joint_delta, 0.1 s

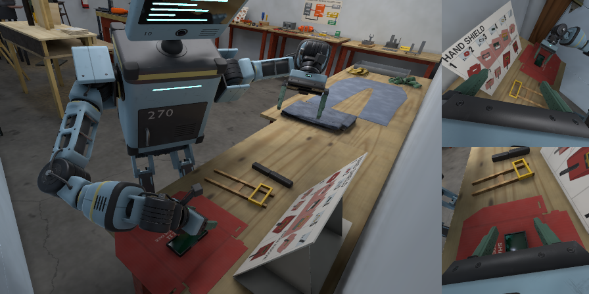R joints 78 26 -56 81 -78 83 -72, 492 -43 886, -33 69 -65, 90 43 -1, 75. L joints 161 85 -111 126 -67 62 -3, 436 294 1160, 49 -54 -68, -72 -70 3, 110. Torso joints 428. Base. Camera 991 -276 1468, -75 41 -52, 44 89 7

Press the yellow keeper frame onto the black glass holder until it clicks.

R511447480498480483534500
